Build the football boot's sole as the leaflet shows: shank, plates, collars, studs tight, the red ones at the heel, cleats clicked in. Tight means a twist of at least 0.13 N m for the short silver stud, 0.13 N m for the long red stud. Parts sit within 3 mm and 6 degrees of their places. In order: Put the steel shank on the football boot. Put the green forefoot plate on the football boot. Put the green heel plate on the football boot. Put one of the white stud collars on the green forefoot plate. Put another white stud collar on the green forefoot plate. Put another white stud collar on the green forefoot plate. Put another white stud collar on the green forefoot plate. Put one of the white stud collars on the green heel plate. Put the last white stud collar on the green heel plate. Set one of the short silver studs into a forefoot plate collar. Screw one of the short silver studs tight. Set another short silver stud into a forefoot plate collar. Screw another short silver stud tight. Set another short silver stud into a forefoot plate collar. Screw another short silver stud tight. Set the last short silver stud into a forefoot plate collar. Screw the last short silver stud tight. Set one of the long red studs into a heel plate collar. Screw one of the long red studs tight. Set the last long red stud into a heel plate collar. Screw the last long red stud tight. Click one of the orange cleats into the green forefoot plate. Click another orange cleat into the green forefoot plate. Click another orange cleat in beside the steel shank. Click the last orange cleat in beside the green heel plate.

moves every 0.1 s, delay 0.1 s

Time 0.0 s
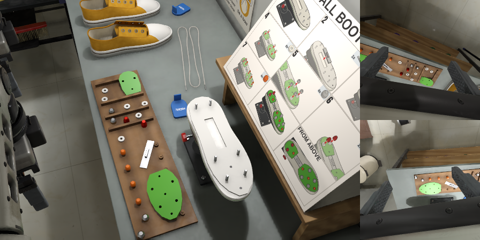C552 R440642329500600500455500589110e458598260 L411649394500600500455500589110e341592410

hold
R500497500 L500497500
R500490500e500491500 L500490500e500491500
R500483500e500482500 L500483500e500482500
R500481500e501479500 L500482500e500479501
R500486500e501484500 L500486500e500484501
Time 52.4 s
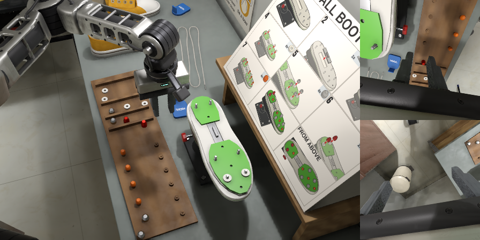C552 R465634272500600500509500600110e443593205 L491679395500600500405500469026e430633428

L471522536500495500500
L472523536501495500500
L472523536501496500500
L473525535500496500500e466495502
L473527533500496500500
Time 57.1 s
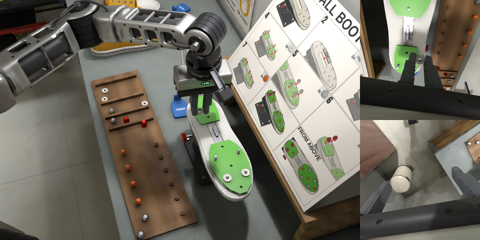C552 R465634272500600500509500600110e443593205 L515667383499600500402499480016e451632416

L537499467500504499500
L536504468500504499500
L529510475
L517516485
L507515495
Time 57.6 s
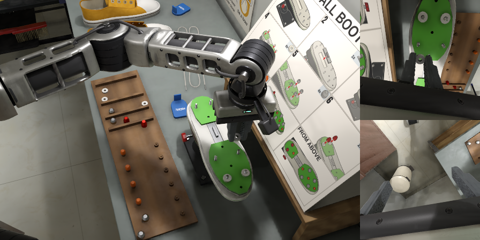C552 R465634272500600500509500600110e443593205 L533669367500600500401500486016e468630396

L502507499500500500500
L500501500
hold
hold
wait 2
L500502498
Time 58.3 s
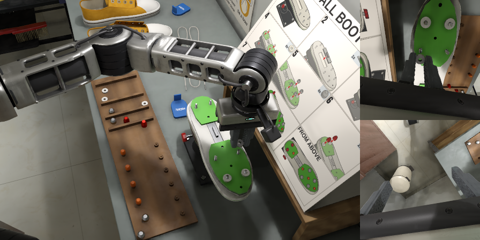C552 R465634272500600500509500600110e443593205 L534672366500600500401500486016e469631395

L501504497
L501505497
L500505498
L500505499
L500505500
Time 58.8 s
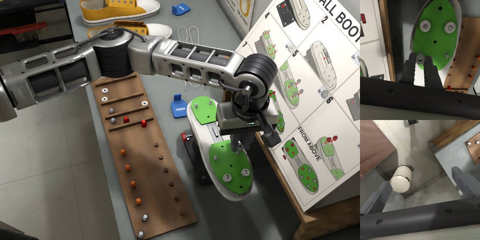C552 R465634272500600500509500600110e443593205 L534674365500600500401500486016e470632394

L500505500
L500505500
L500505500
L500505500
L500505500
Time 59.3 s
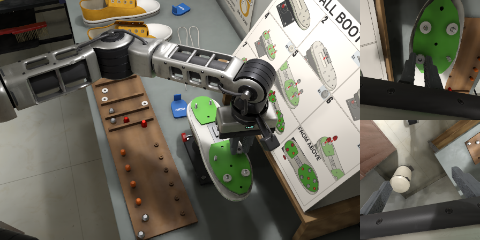C552 R465634272500600500509500600110e443593205 L534677365500600500401500486016e470634394

L500505500
L500505500
L500504500
hold
L500501500
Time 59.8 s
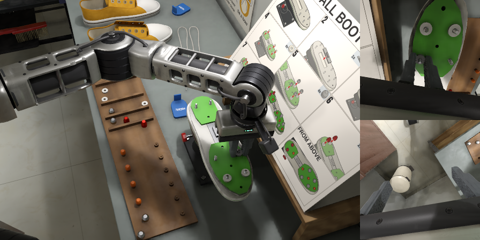C552 R465634272500600500509500600110e443593205 L534680365500600500401500486016e469635395

hold
hold
L500501500500500500510
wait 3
L500494501
L499483502
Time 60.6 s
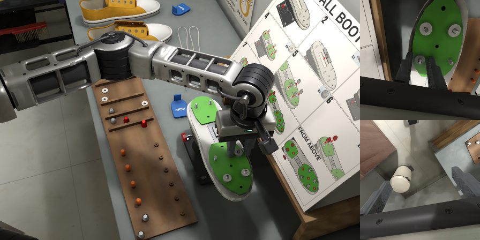C552 R465634272500600500509500600110e443593205 L534680365500600500401500486026e469635395

L493475508
L482473520500499500500
L473478532500497500500
L468486538500497500500
L466494539500497501500
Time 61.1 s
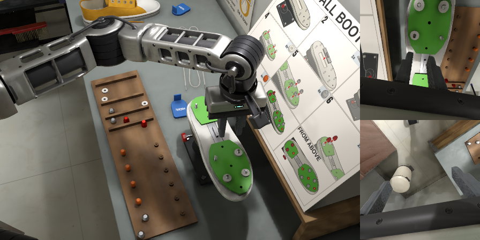C552 R465634272500600500509500600110e443593205 L527668373500600500401500484026e464631403

L465501539500497501500
L465505540500497500500
L466508540499497500500
L466510539499496501500
L467513538500496501500
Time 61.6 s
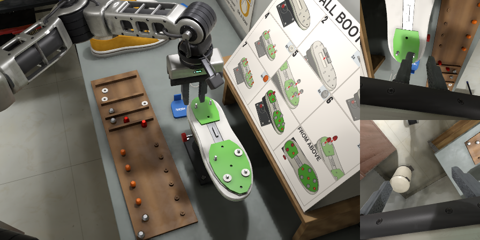C552 R465634272500600500509500600110e443593205 L508669395501600500402501478026e443632422

L468516538500497501500
L468519538500497500500
L469523536500497500500
L470527534500497501500
L472531532500497501500
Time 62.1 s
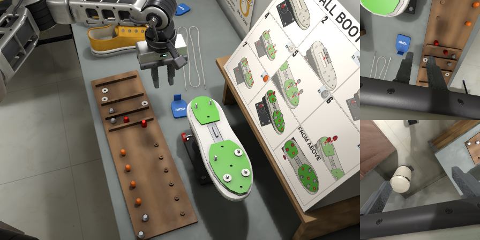C552 R465634272500600500509500600110e443593205 L490678416501600500404500472026e419632431

L475535529500496500500
L479540524
L484543518500498500500
L490540512500498500500
L496531506
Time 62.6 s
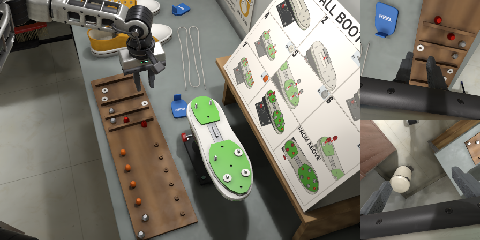C552 R465634272500600500509500600110e443593205 L477699431500600499406500467026e407630432

L499519501
L500508500
hold
hold
hold
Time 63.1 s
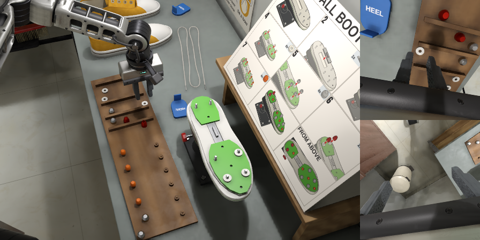C552 R465634272500600500509500600110e443593205 L476709432500600500406500466026e408630432

L500507499
L500515499
L500517500
L500515500
L500511500
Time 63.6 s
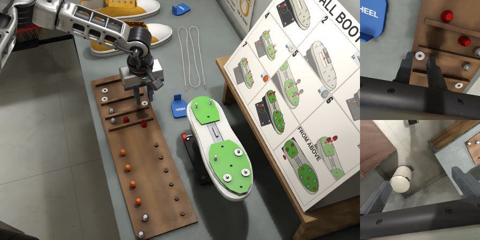C552 R465634272500600500509500600110e443593205 L476714432500600500406500466026e409631432

L500507500
L500504500
hold
hold
hold
L500500500500500500474
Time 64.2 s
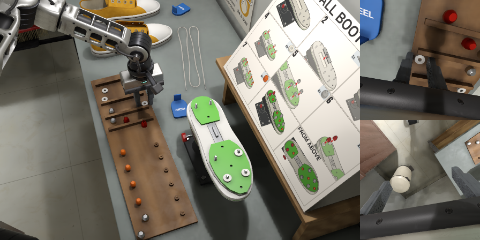C552 R465634272500600500509500600110e443593205 L476717432500600500406500466026e411632432

hold
hold
hold
L500494500
L500484500
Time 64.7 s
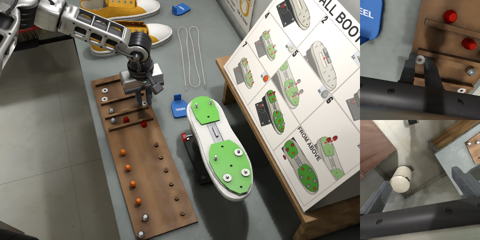C552 R465634272500600500509500600110e443593205 L476717432500600500406500466016e411632432

L502472498500501500500
L503461494500503500500
L507456488500506500500
L512456482500507500500
L517460475500508500500
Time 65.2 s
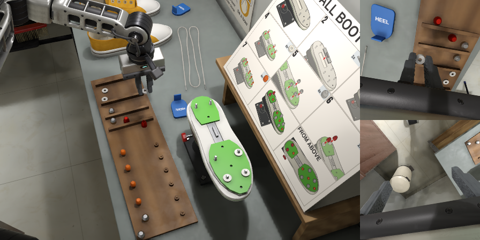C552 R465634272500600500509500600110e443593205 L478698428500600500404500472016e407629432

L519464470500509501500
L521468467500509501500
L523471465500509500500
Re500500500 L525474463500509500500e535503493
L526477461500509500500
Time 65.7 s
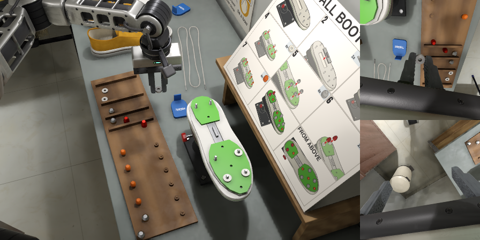C552 R465634272500600500509500600110e443593205 L490679411500600500401500489016e419632431

L526480461500509500500
L526484460500509500500
L527485459500509500500
L527487458500509500500
L527490457500508500500
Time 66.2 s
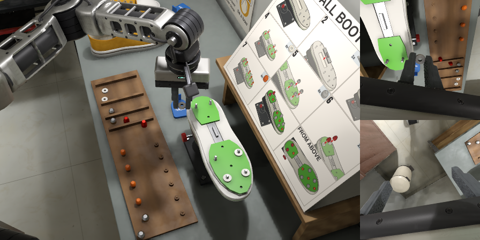C552 R465634272500600500509500600110e443593205 L505669388499600500400499506016e441632423

L528494457500508499500
L528498458500508499500
L526503460500507500500
L521509468500504500500
L512515482
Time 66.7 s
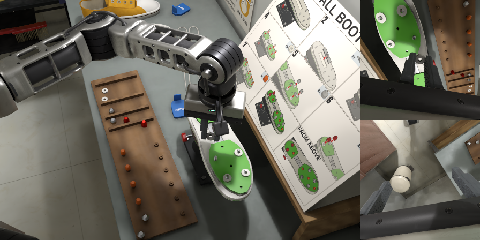C552 R465634272500600500509500600110e443593205 L519668365499600501402499521016e461632406

L505514493
L502507498499500499500
hold
hold
hold
L499502499
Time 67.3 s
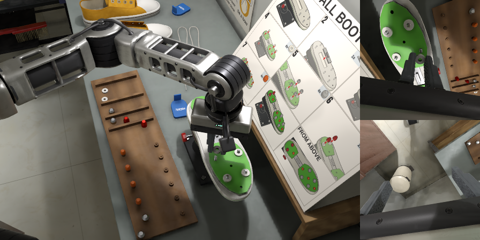C552 R465634272500600500509500600110e443593205 L522672362500600500402500521016e464633403

L499504497
L499505497
L500505497
L500505499
L500505500
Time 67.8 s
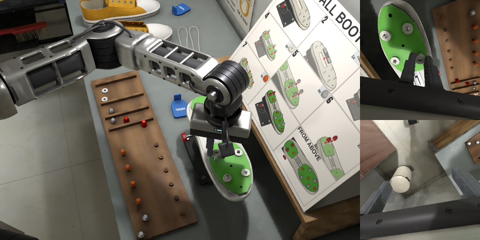C552 R465634272500600500509500600110e443593205 L521674361500600500402500521016e464634402

L500504500
L500504500
L500505500
L500505500
L500505500
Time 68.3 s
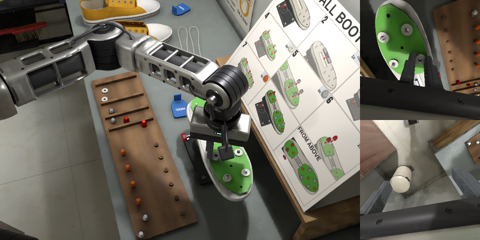C552 R465634272500600500509500600110e443593205 L521677361500600500402500521016e464635403

L500505500
L500505500
L500504500
L500503500
L500501500
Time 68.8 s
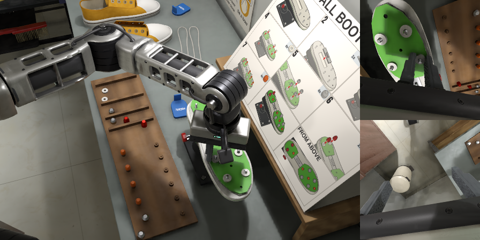C552 R465634272500600500509500600110e443593205 L521680361500600500402500521016e464637403

hold
hold
L500500500500500500510
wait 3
L500494500
L499484501
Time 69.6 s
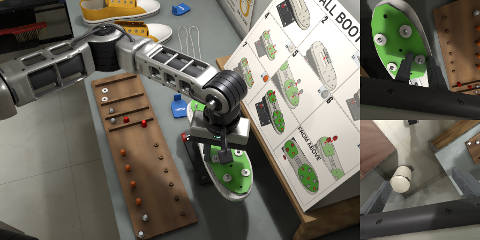C552 R465634272500600500509500600110e443593205 L521680361500600500402500521026e464637403

L492479508500499500500
L479481521500497500500
L470488531500495500500
L466497534500494500500
L464504535500493501500
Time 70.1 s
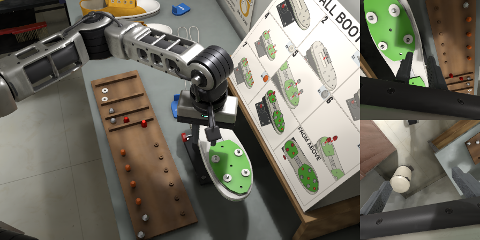C552 R465634272500600500509500600110e443593205 L513671369501600500401501517026e457634411

L464508536500493501500
L464511536500493501500
L465513535500493501500
L465513535500492501500
L465514535500492500500
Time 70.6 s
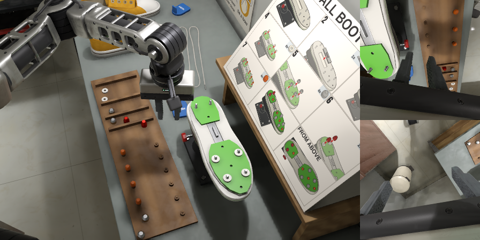C552 R465634272500600500509500600110e443593205 L494676389500600500400500503026e434634427

L466516534500493500500
L466516534500493501500
L466517534500492501500
L466518533500492500500e456491501
L467519533500493500500e459494498
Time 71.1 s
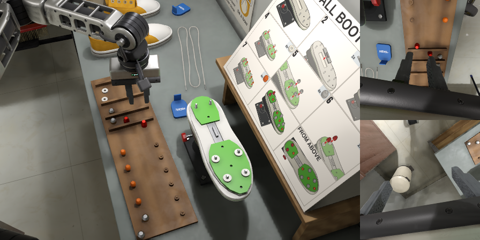C552 R465634272500600500509500600110e443593205 L474684408500600500401500488026e407629432

L468519533500493500500
L467521533500493500500
L467522533500493500500
L469524531500494500500
L472526529500495500500
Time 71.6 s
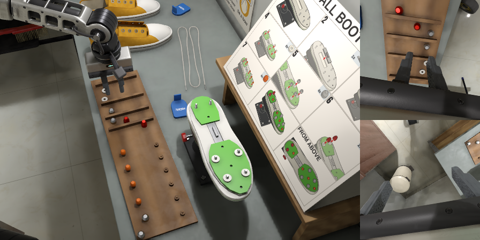C552 R465634272500600500509500600110e443593205 L456696426500600500403500475026e386624430

L478525523501496500500
L487522513
L494515506e499503500
L498507501
L500501500
